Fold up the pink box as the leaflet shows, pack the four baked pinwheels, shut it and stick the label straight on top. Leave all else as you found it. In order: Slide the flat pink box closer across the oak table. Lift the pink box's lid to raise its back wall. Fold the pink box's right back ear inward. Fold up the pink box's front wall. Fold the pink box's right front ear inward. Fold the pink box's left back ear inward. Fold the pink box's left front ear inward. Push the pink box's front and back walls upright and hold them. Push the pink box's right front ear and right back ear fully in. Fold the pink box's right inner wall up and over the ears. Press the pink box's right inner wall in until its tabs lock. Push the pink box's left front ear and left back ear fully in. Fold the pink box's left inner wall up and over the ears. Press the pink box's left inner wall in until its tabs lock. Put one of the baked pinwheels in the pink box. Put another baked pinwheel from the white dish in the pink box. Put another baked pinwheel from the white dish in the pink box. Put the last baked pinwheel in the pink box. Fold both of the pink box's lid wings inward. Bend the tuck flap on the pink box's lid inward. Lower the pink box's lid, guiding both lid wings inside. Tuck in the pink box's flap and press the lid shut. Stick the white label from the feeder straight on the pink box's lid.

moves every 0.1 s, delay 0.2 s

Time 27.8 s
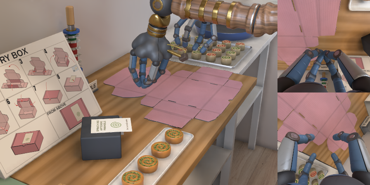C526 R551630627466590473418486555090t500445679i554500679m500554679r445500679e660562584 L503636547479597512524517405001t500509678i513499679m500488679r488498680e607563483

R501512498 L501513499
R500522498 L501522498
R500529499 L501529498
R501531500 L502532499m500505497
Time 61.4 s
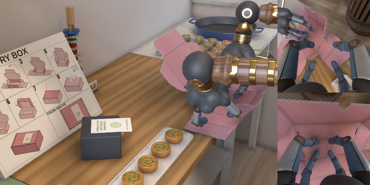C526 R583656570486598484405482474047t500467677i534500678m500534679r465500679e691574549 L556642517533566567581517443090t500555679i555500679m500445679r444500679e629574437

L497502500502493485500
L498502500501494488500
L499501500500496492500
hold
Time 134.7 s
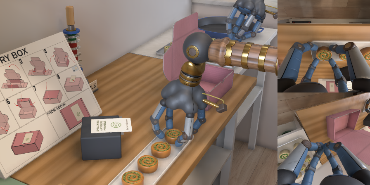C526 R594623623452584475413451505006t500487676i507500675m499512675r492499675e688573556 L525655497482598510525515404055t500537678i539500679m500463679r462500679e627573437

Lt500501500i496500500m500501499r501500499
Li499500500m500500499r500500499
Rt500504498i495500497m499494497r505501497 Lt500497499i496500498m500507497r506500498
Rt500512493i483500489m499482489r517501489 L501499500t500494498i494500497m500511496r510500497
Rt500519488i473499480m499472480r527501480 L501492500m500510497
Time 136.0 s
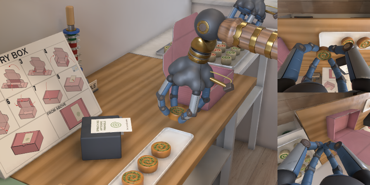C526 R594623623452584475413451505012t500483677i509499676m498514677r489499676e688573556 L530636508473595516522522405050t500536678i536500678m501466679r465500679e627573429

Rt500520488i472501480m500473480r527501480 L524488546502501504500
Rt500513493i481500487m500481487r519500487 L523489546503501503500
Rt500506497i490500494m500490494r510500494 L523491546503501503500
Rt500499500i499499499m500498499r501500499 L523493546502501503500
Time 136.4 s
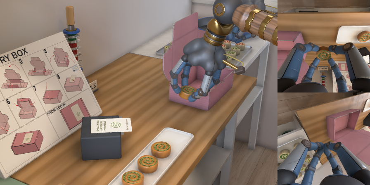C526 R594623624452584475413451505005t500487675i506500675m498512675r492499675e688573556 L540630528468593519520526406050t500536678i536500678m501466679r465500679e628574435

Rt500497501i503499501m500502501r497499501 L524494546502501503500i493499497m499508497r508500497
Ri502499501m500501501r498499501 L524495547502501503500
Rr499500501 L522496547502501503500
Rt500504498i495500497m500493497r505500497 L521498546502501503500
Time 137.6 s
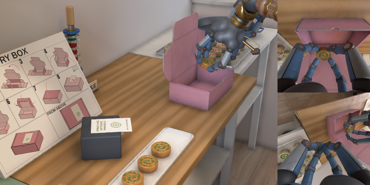C526 R594623624452584475413451505008t500485677i508499676m498512676r490498676e688573556 L563633586457586528512536407050t500536678i536500678m500466679r465501679e634570470

Li494500498r508500497
hold
Rt500509495i489499493m500488492r512501493
Rt500517489i477499483m499476483r523501484
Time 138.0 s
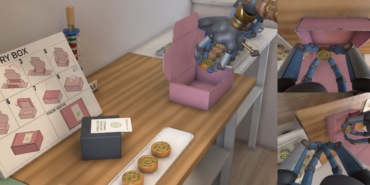C526 R594623623452584475413451505010t500483678i509499677m498513677r489497677e688573556 L563634586457586528512537408050t500536678i536500678m500466679r465501679e634571470

Rt500517489i476499482m499475482r524501483
Rt500510494i485499490m500485490r515500490 L500499498
Rt500504498i494499497m500494497r506500497
Rt500498501i503500502m500502502r498500502 L500499498
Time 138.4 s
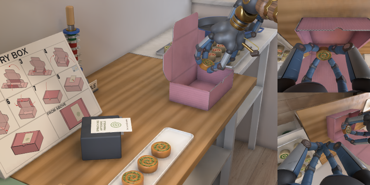C526 R594623624452584474413451505005t500485676i507499675m498510675r491497675e688573556 L563634586457586528512537408050t500536678i536500678m500466679r465501679e634571470

Rm500502501
hold
hold
Rt500508495i490500493m500489493r510500493
Rt500516490i479499484m500478484r521500484
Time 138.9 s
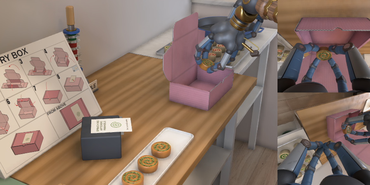C526 R594623624452584474413451505011t500483677i509499677m498513677r489497677e688573556 L563634586457586528512537408050t500536678i536500678m500466679r465501679e634571469

Rt500518488i475499481m500474481r525500481
Rt500511493i484500489m500484489r516500489
Rt500504497i493500496m501493496r507500496
Rt500498501i502500502m501502502r498501502
Rt500498501i503500502m501503502r497501502
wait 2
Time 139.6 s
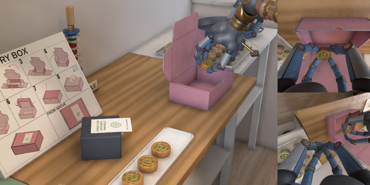C526 R594623624452584475413451505010t500483677i508499676m498512676r490497676e688573556 L563634586457586528512537408050t500536678i536500678m500466679r465501679e634571469

Rt500507497i491500495m501490495r510501495 Li494501498m499507498
Rt500516492i478501486m501477486r523501486
Rt500520488i472501479m501471479r529501479
Rt500514492i480500486m500479486r521501486
Rt500507495i488500492m500488492r512500492
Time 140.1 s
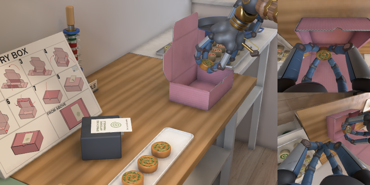C526 R594623624452584475413451505004t500486676i507499675m498510676r492498676e688573556 L563634586457586528512537408050t500536678i536500678m500466679r465501679e634571469

Rt500501499i497499498m500496498r503500498
Rt500497501i502499501m500501501r499500501
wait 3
Rt500508496i490500494m499489493r511500493
Rt500516490i478499485m499478484r522501484
Rt500518488i475499481m499475481r525501481
Rt500511493i484500489m500484489r516500489
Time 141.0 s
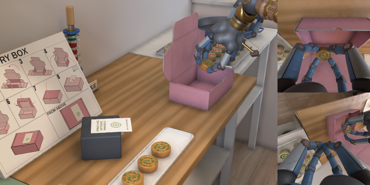C526 R594623624452584475413451505007t500484677i507498676m498511676r491497676e688573556 L563634586457586528512537408050t500536678i536500678m500466679r465501679e634571469

Rt500504498i494500496m500493496r507500496
Rt500498501i503500501m500502501r498500501
Rt500498501i503500501m500502501
hold
Ri500500501
Rt500507496i489500494m500490494r510500494
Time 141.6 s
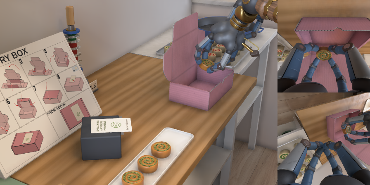C526 R594623624452584475413451505011t500482677i510498676m498513677r489497677e688573556 L563634586457586528512537408050t500536678i536500678m500466679r465501679e634571469

Rt500515490i477501485m500478485r521500485
Rt500518489i474501482m500475482r525500482
Rt500510494i484501490m500485490r516500490
Rt500504498i493500496m501494496r507501496
Rt500497501i502500501m501503501r498501501
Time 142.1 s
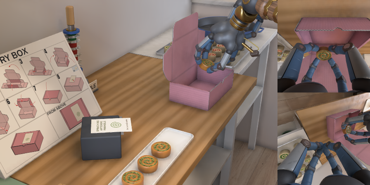C526 R594623624452584475413451505006t500485676i506499675m497511675r491497675e688573556 L563634586457586528512537408050t500536678i536500678m500466679r465501679e634571469

Rm501503501
Rm501501501r499500501 L500501499
Rt500501500i499500500m501498500r501500500 L498508500
Rt500511495i486500492m501485492r514501492 L495515502
Rt500519489i475500482m501474482r526501482 L493521503
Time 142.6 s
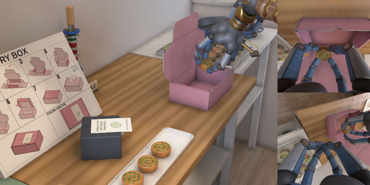C526 R594623624452584475413451505012t500482677i508499676m498514677r489497677e688573556 L562635586457586528512537408050t500536678i536500678m500466679r465501679e634570470

Rt500516491i477500484m501477484r524501484 L492524504
Rt500509495i486500491m501486491r515501491 L491525504
Rt500502498i495499497m500495497r506501497 L492523504
Rt500498501i502499501m500502501r499502501 L495518503
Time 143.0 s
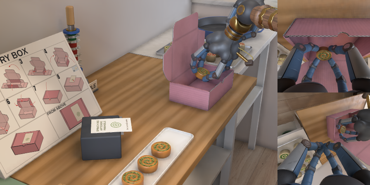C526 R594623624452584475413451505005t500485676i507499676m498511675r492498676e688573556 L558646588457586528512536408050t500536678i536501678m500466679r465501679e633569475

L497513501
L497508501
Rt500501499i498499499m500498499r502501499 L498504500
Rt500510494i486499491m500485491r514501491 L499501499i493500497r507501497
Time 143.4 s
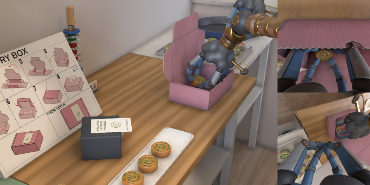C526 R594623624452584475413451505011t500483677i509498677m498514677r490498677e688573556 L556653590457586528512536408050t500536678i536501678m500466679r465501679e632568479

Rt500518489i475499482m500474482r525501482
Rt500516490i478499483m500477483r523501483
Rt500508495i487499491m500487491r514501491
Rt500502499i496499497m500496498r505501497
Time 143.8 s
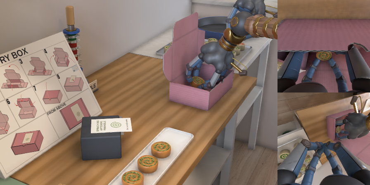C526 R594623624452584475413451505007t500485676i507498676m499511675r491498676e688573556 L556653590457586528512537408050t500536678i536500678m500466679r465501679e632568479

Rt500497501i502500501m500503501r498501501
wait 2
Rt500502499i497500499m500497499r503500499
Rt500510494i485499490m500485490r515500490
Rt500518488i475499481m500474481r526501481
Rt500514491i479499484m500479485r521501484
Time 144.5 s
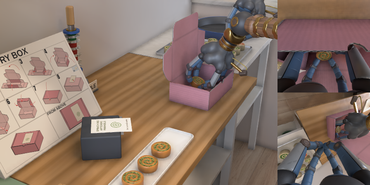C526 R594623624452584474413451505009t500484676i507498676m499512675r491498676e688573556 L556653590457586528512537408050t500536678i536500678m500466679r465501679e632568479

Rt500507496i488499492m500489493r512501492
Rt500501500i497499498m500498499r503501498
Rt500497502i503500502m501503503r497501502
Rm501503502
Rm501501501
Rt500507496i491500494m500490494r510501494 Lt500494498i494501498m501507497r508499497
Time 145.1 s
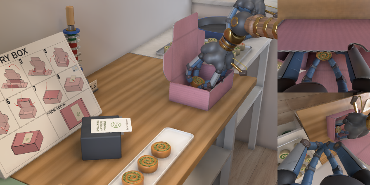C526 R594623624452584475413451505011t500483677i509498676m499514677r490498677e688573556 L556653590457586528512537408050t500536678i536500678m500466679r465501679e632568479

Rt500516491i479500485m500477485r522501485
Rt500519489i474501481m500472481r527501481
Rt500511494i483501489m500482489r518501489
Rt500504497i491500495m501491495r509500495
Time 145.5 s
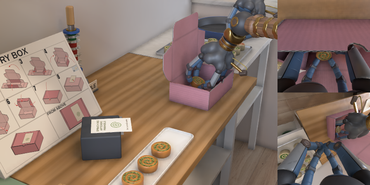C526 R594623624452584475413451505006t500486676i507499675m499511675r492498676e688573556 L556653590457586528512537408050t500536678i536501678m501466679r465501679e632568479

Rt500498501i500500501m500500501r500500501 Lt500497499i497500499m500503499r504500499
Rt500498501i501500501m500501501r499500501 Lt500501500i499500500m500501500r500501500
Li501500500m500499500r499500500
Lt500502500i502500500m500498500r498500500
Rt500504498i494500497m500494497r506500497 Lt500502500i502500500m500498500r498500500
Rt500512493i482500488m500482488r518500488 Lt500503500i503500500m500497500r497500500
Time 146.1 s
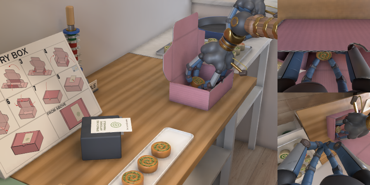C526 R594623624452584475413451505011t500482677i509498677m500513677r490498677e688573556 L556653590457586528512537408054t500537679i538501679m501464679r463501679e632568479

Rt500515491i479501485m500479485r521501485 Lt500507500i506500500m500491500r493500500
Rt500507496i489501493m500489493r511501493 Lt500508500
Rt500500499i498500499m500499499r502500499 Lt500508501r495499500
Rt500498501i502500501m500502501r499500501 Lt500507501i502499500m499497500
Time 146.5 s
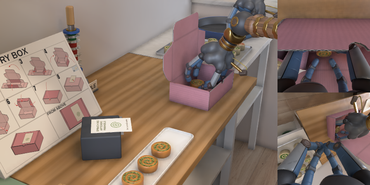C526 R594623624452584475413451505007t500485676i507498676m499511676r492498676e688573556 L556653590457586528512537408066t500543678i543501679m501457679r457501679e632568479

Rr499500500 L501498498
L503493497t500506502r498499500
Rt500504498i494500497m500494497r505500497 L506483495r498499500
Rt500513492i482500488m500482488r518500488 L509472493t500501500i499500500m500501499r501500499
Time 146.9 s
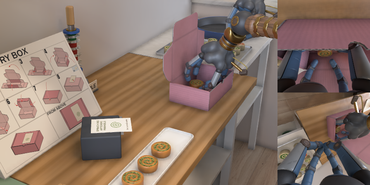C526 R594623624452584474413451505012t500482677i509498677m499514677r490498677e688573556 L557652589457586528512536408073t500548679i544500679m500455679r455500679e632568478

Rt500520487i473500479m500472479r528501479 L509466488t500495498i494500499m500506498r506500498
Rt500513492i480500486m500480487r520501486 L505465482499500499500t500496499i501500500m500500499r501500500
Rt500506496i489501493m500490494r511500493 L496470472498500497500i498500500m500502500r502500500
Rt500499500i498501499m499499499r502500499 L485478461498499495500t500496499i494500498m500506498r506500498
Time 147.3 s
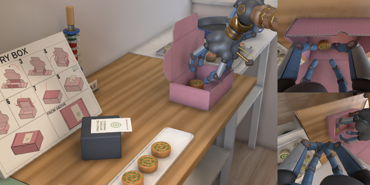C526 R594623624452584474413451505005t500485675i507498675m499510675r492498675e688573556 L560639584457586528512536408068t500546678i542500678m500458678r458500678e633571470

Rt500497501i502501501m499502501r498500501 L478485453497499495500t500499501i502500501m500498501r498500501
L476490450497499495500t500500501i504500501
L476493449497499495500
Rt500505498i495500497m500494497r505500497 L477495449497499496500
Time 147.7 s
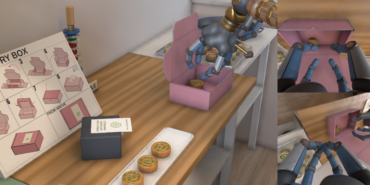C526 R594623624452584474413451505012t500482677i509498676m499513676r490498677e688573556 L552631566463590524515532406067t500544679i543500679m500457678r458500679e630573458

Rt500514494i483500489m500483489r517500489 L477497449497499496500r499500500
Rt500521488i473501479m499473479r527500479 L477500449498499496500
Rt500514492i481501486m499481486r520500486 L478502449498499496500
Rt500506496i490500493m500490494r511500493 L479503449498499497500
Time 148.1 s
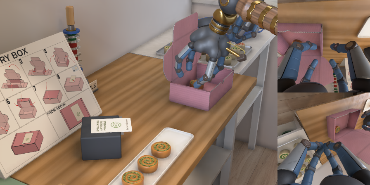C526 R594623624452584474413451505005t500486676i507499675m498511675r492498675e688573556 L542631544469593520518527405069t500544679i544500679m500456679r456500679e628574448

Rt500500499i499500500m500499500r502501500 L479504449497499497500e497500481
Rt500497501i503500502m501503502r498501502 L479505449497499497500
Rr498501501 L479506451498500497500
L479508449498499497500
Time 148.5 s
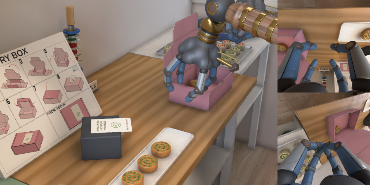C526 R594623623452584475413451505010t500484676i509499676m499513676r490498677e688573556 L533632522473595517520523405069t500544679i545500679m500456679r456500679e627574439

Rt500505498i495500497m500494497r505501497 L480509450498499497500
Rt500514493i482500488m500481488r518501488 L480510450498499498500
Rt500520488i472500479m500471479r528501479 L480510450498499498500
Rt500513492i480500486m500479486r520501486 L480511451498499498500
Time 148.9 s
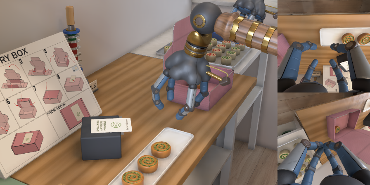C526 R594623623452584475413451505006t500486676i507499675m499512675r492499676e688573556 L522637497478596514523519404069t500545679i545500679m500456679r456500679e628573434

Rt500506496i489501493m500489493r511500493 L483512456498499498500
Rt500500499i498501499m501498499r502500499 L486510465498499498500
Rt500497501i502501501m501502501r498500501 L491507477498499498500
hold
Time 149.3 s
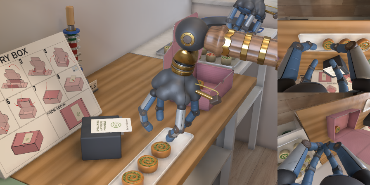C526 R594623623452584475413451505008t500485676i508499676m499513676r491499676e688573556 L515642480481598512524516404069t500545679i545500679m500456679r456500679e627573437

hold
Rt500504498i495501497m500494497r505500497
Rt500513493i483501489m500482489r517500489 L501499499
Rt500520487i473501479m501472479r527500479
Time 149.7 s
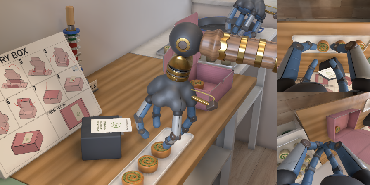C526 R594623623452584475413451505009t500485676i509499676m499513676r491499676e688573556 L515643478482598511525515404069t500545679i545500679m500456679r456500679e627574439

Rt500513492i481501486m501480486r519500486
Rt500506497i490500494m500490494r510500494
Rt500500501i499500500m500499500r501501500
Rt500497502i503500502m500502502r498501502
Rm500502501r498501501
Rt500499500
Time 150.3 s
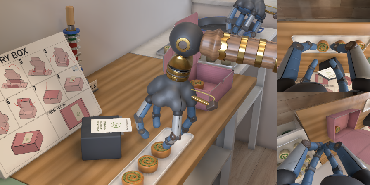C526 R594623623452584475413451505010t500484677i509499676m499514677r490499676e688573556 L514643478482598510525515404069t500545679i545500679m500456679r456500679e627574439

Rt500504498i496500498m500495497r504501498
Rt500513493i483500489m499483489r516501489
Rt500520488i473500480m499473480r526501480
Rt500514491i480500485m500480485r520501485
Rt500507496i489500493m500489493r511500493
